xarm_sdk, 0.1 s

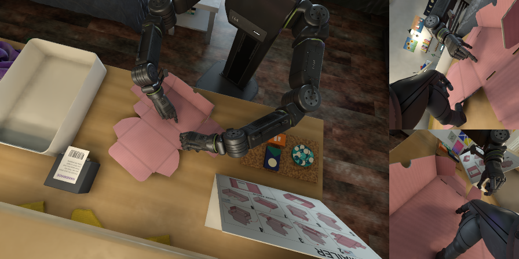R 627 -18 10, 1 -1 -100, 16 99 -1, 60, tips 13 -10 102, 13 89 104, 5 36 62, -8 34 55, -18 33 50. L 694 140 56, 41 -17 -90, -16 95 -25, 19, tips 15 -17 90, 14 -61 91, 5 -36 62, -8 -34 56, -18 -33 50. Base. Camera 815 220 711, -28 -15 -95, -63 77 6
right.set_servo_cartesian([627.0, -17.6, 10.5, -179.5, 0.4, 170.8])
right.set_gripper_position(635)
right.move_thumb(12.7, -10.0, 102.2)
right.move_index(13.0, 89.4, 103.6)
right.move_middle(5.4, 36.3, 62.4)
right.move_ring(-8.2, 34.0, 55.4)
right.move_little(-18.1, 33.2, 50.0)
left.set_servo_cartesian([693.7, 140.2, 56.1, -164.2, 21.3, -164.4])
left.set_gripper_position(203)
left.move_thumb(15.1, -17.2, 90.3)
left.move_index(13.7, -61.5, 91.3)
left.move_middle(5.2, -36.5, 62.1)
left.move_ring(-8.3, -33.6, 55.5)
left.move_little(-18.2, -32.8, 50.2)
base.move(0.0, 0.0, 0.0)

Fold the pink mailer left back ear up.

right.set_servo_cartesian([626.7, -17.8, -2.9, -179.9, 0.1, 170.7])
right.set_gripper_position(478)
right.move_thumb(16.5, -4.9, 103.3)
right.move_index(14.7, 91.6, 102.8)
right.move_middle(5.4, 36.3, 62.9)
right.move_little(-17.9, 33.2, 50.1)
left.set_servo_cartesian([699.1, 166.1, 33.2, -164.2, 21.2, -164.3])
left.set_gripper_position(182)
left.move_thumb(14.7, -19.3, 90.2)
left.move_index(13.2, -61.6, 91.2)
left.move_middle(5.2, -36.5, 62.3)
left.move_ring(-8.3, -33.6, 55.6)
left.move_little(-18.1, -32.8, 50.3)
base.move(0.0, -0.1, 0.0)
